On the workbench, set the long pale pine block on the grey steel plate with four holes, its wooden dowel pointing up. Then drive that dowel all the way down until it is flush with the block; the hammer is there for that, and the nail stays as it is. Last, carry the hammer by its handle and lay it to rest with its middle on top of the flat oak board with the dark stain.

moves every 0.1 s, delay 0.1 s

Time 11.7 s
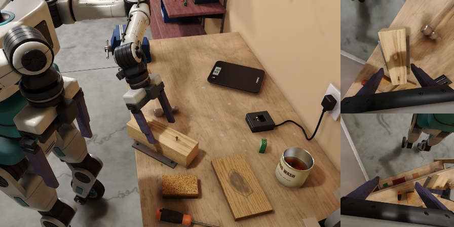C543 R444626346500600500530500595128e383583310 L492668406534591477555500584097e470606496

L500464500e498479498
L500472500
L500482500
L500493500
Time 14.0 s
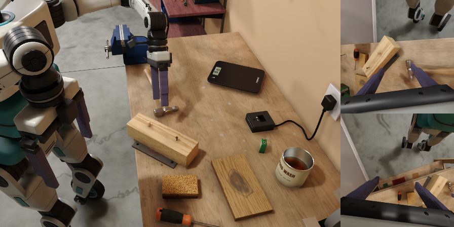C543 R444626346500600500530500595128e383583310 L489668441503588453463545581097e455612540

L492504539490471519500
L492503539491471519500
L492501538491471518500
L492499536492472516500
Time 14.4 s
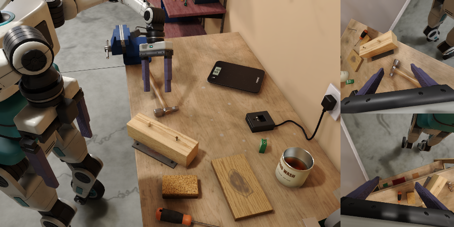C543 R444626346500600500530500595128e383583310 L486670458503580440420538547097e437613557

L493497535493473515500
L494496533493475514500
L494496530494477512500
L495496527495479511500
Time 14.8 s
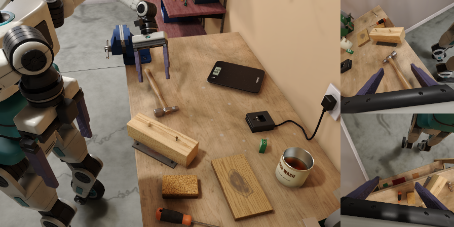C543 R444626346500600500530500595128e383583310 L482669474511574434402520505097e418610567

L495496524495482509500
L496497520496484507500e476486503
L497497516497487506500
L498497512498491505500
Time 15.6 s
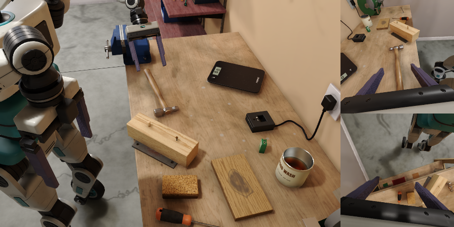C543 R444626346500600500530500595128e383583310 L480666488525571434406500465097e400602571

hold
hold
L500501500500500500460
L500502500
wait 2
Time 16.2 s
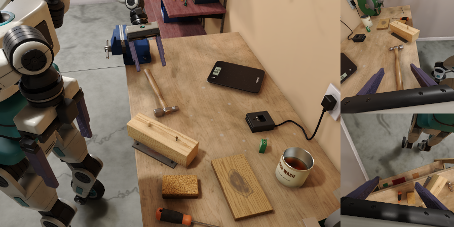C543 R444626346500600500530500595128e383583310 L480667489525570433406500465084e400602571

hold
hold
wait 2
L500509500
L501519499500501500500
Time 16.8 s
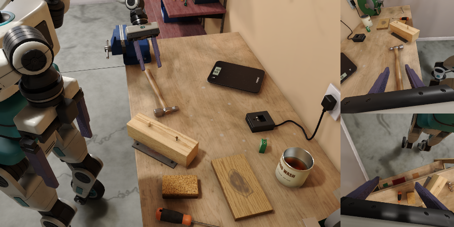C543 R444626346500600500530500595128e383583310 L480667489525570433406500465057e400602571

L501528499
L501532499
L500528500
L500521500501500500489
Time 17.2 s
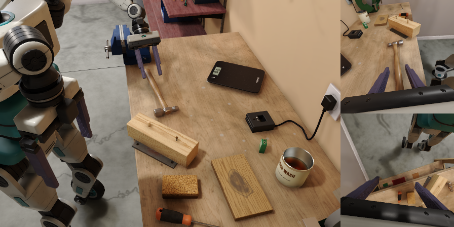C543 R444626346500600500530500595128e383583310 L480678488524570433406500466057e404604570

L500516500
L500512500
L500506501
hold
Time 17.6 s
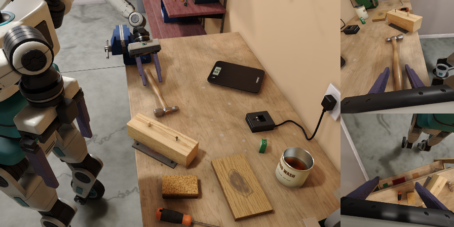C543 R444626346500600500530500595128e383583310 L480685488524571434406500466057e407605570

hold
L500500500500500500470
hold
hold
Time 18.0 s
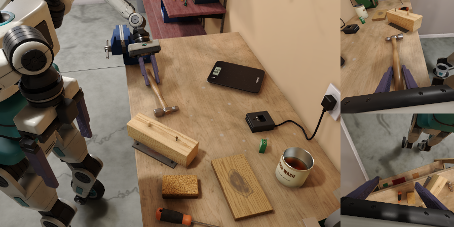C543 R444626346500600500530500595128e383583310 L480686488524571434406500466028e407605570

hold
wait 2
L501488499500502499500
L502476497500504498500
L504465493499508494500
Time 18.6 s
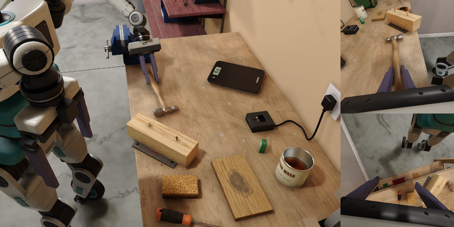C543 R444626346500600500530500595128e383583310 L480683488523572434405501469028e407605570

L505459490498512490500
L508461488497514488500
L510467486497515488500
L510472485496515488500
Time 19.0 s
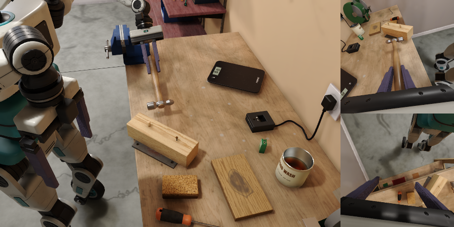C543 R444626346500600500530500595128e383583310 L483667484519569431402514487028e407605570

L511474484496514488500
L511476483496514488500
L512477482495514488500
L513478481494514489500
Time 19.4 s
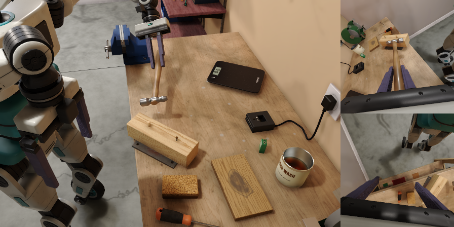C543 R444626346500600500530500595128e383583310 L487657477514565425406531510028e414608568

L514479480493514489500
L514480479492514489500
L515481479492513489500
L516481478491513490500
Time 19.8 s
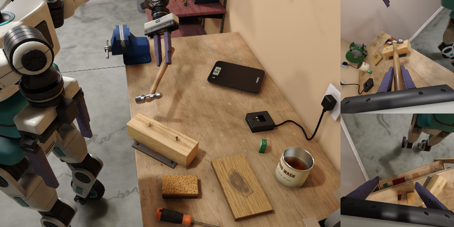C543 R444626346500600500530500595128e383583310 L494648469506557418417548528028e424611564

L516482477490513490500e528503485
L516483476489512490500e526505483
L517483476489511490500e526509481
L517485476488511490500e526510479
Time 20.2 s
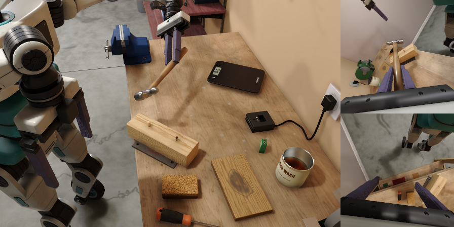C543 R444626346500600500530500595128e383583310 L501641458496546411432564536028e437613557

L518484475487510490500e525511477
L518485475486509491500e524517474
L517486475485509492500e524523469
L517488475485508492500e523527465
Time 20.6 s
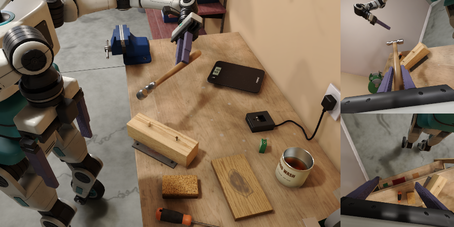C543 R444626346500600500530500595128e383583310 L509635448486531406450580533028e449619546

L517488476484507492500e520527462
L516489478483505492500e517526461
L516489480482504493500e514523459
L514491482482502494500e510522461
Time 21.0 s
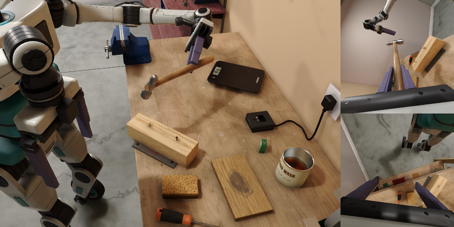C543 R444626346500600500530500596128e383583310 L516630438478511403465592519028e459629529

L512492484481501494500e507520463
L509493489482499495500e504518470
L507494493483498496500e500516475
L504494496486498497500e498513483
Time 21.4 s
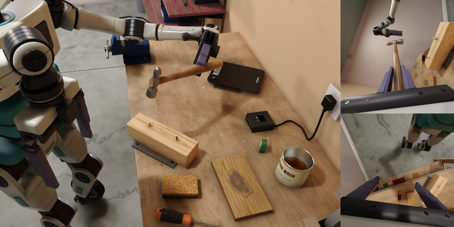C543 R444626346500600500530500595128e383583310 L521628432477489403475597495028e463637513

L501496498490498498500e498511490
L501496500494498500500
hold
L500498500497500502500
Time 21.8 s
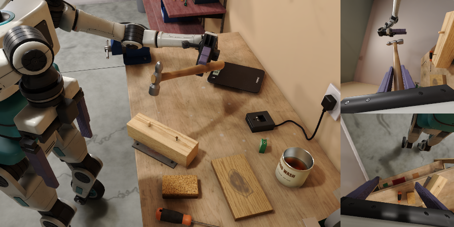C543 R444626346500600500530500595128e383582310 L521627431479479405479596483028e462642508

hold
hold
hold
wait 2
L500497500
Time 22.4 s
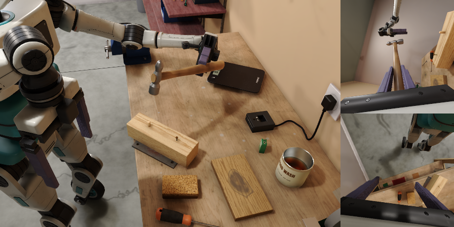C543 R444626346500600500530500595128e383583310 L521627431479477405478596482028e462642508

hold
hold
hold
L493500510502504504500
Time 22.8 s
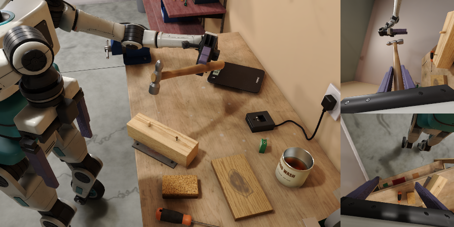C543 R444626346500600500530500595128e383583310 L521626431479478405478596482028e462642508

L486513519507507503500
L486577521519505486500
L490621517524501473500
L498524503503500497500e498503504
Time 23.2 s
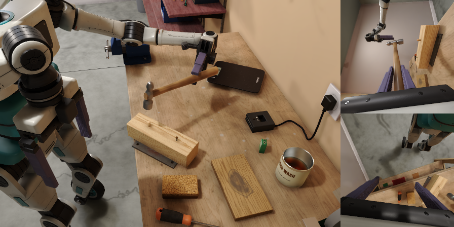C543 R444626346500600500530500595128e383582310 L517649438471504404493600506028e462640510

L504418490483501523500
L501477496497501503500
L494584509517500479500
L500525504504500497500
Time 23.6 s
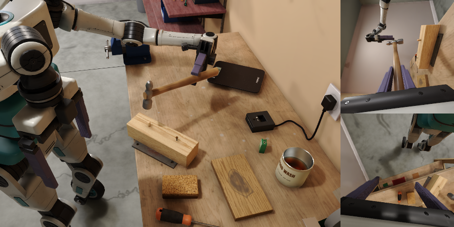C543 R444626345500600500530500595128e383583310 L516649437471502404492600505028e462640510

L505417492483501523500e504492497
L500477496498501502500
L493585510517500479500
L500525504502500497500
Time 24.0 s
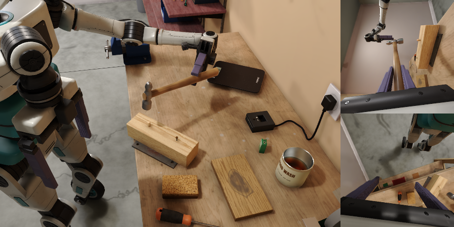C543 R444626345500600500530500595128e383583310 L516649437471504404493600506028e462639510

L505419491482500523500e503495497
L500478496498501502500
L493585511517501479500
L500525505503500497500
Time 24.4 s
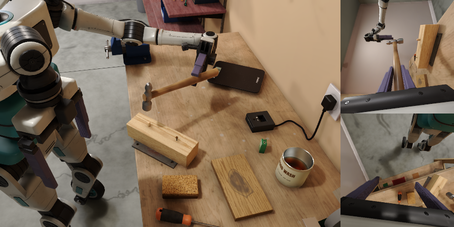C543 R444626345500600500530500595128e383582310 L516649437471504404493600506028e462639510

L505419491483500524500
L500479496498500503500e503496502
L493584509517501478500e497502504
L501526505504500497500
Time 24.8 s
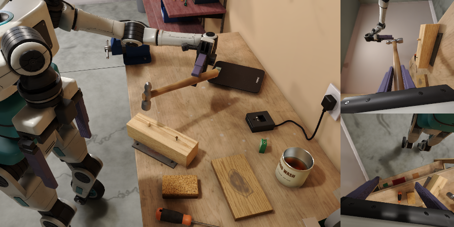C543 R444626345500600500530500595128e383583310 L517649437471504404492600506028e462640509

L507407490481500526500
L504402489483501523500
L498462497
L501498502499500502500
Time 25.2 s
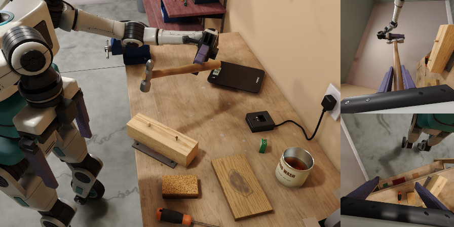C543 R444626345500600500530500595128e383583310 L518627434472484405473596491028e463640509

L502500501
L500498499498500502500
hold
L499512502501500499500
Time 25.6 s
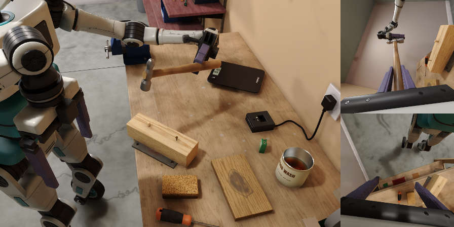C543 R444626346500600500530500595128e383583310 L518628435472484405473596492028e463639509

L496577509513499482500e496505505
L493621515521498471500e491513511
L498524505502499497500e495507505
L503418491483500524500e502497497
